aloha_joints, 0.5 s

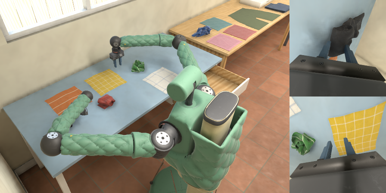R joints 108 42 -98 92 -77 94 -120, 838 -219 965, 0 -1 -100, 18 98 -1, 38. L joints 107 49 -114 114 60 -104 37, 772 353 838, 30 64 -71, 30 64 71, 44. Torso joints 460. Base. Camera -353 895 2031, 48 -58 -66, -78 -63 -1
[1.874, 0.859, -1.983, 1.989, 1.050, -1.809, 0.639, 0.40, 1.886, 0.730, -1.704, 1.608, -1.347, 1.639, -2.093, 0.35, 0.460, 0.000, 0.000, 0.000]

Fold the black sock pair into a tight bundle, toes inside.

[1.865, 0.864, -1.987, 1.988, 1.034, -1.799, 0.643, 0.27, 1.886, 0.730, -1.704, 1.608, -1.347, 1.639, -2.093, 0.35, 0.460, 0.000, 0.000, 0.000]
